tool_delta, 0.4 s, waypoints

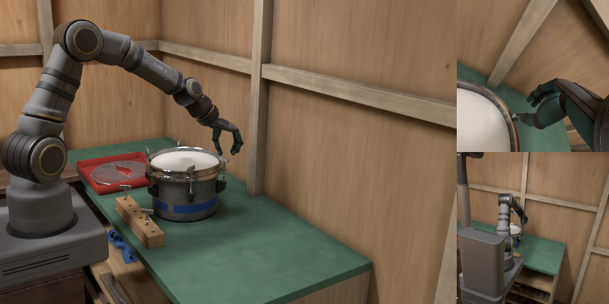R 5 420 1257, 4 99 10, 97 -6 22, 22, tips 13 22 104, 20 57 105, 5 57 105. Base. Camera 618, 1 32 95, 100 -2 0

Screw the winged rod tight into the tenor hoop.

R501491519501500503480t501511497i500495499m500494498 B500500500
